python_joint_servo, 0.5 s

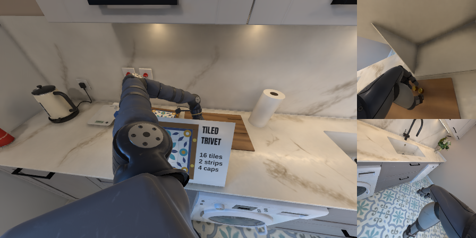R joints 13 63 27 121 69 -103 17, 425 -439 278, 0 0 -100, 100 0 0, 96, tips 15 -12 123, 21 106 124, 4 106 125, -13 107 122, -28 104 102. L joints 71 87 -97 94 128 -66 -102, 363 433 33, 0 0 -100, 3 100 0, 13, tips 15 -27 124, 15 -67 126, 7 -43 74, -9 -40 66, -21 -39 59. Torso joints 821. Base. Head 66 43. Camera 84 76 597, 30 67 -68, 91 -41 0
right.servo_j([0.231, 1.096, 0.467, 2.108, 1.198, -1.792, 0.289])
right.gripper.move(0.096)
right.move_thumb(0.015, -0.012, 0.123)
right.move_index(0.021, 0.106, 0.124)
right.move_middle(0.004, 0.106, 0.125)
right.move_ring(-0.013, 0.107, 0.122)
right.move_little(-0.028, 0.104, 0.102)
left.servo_j([1.234, 1.520, -1.696, 1.640, 2.232, -1.149, -1.784])
left.gripper.move(0.013)
left.move_thumb(0.015, -0.027, 0.124)
left.move_index(0.015, -0.067, 0.126)
left.move_middle(0.007, -0.043, 0.074)
left.move_ring(-0.009, -0.040, 0.066)
left.move_little(-0.021, -0.039, 0.059)
torso.move(0.821)
base.move(0.000, 0.000, 0.000)
head.move(1.150, 0.752)

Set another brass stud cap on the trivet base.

left.servo_j([1.217, 1.508, -1.704, 1.626, 2.239, -1.131, -1.803])
left.gripper.move(0.010)
left.move_thumb(0.015, -0.030, 0.124)
left.move_index(0.016, -0.062, 0.126)
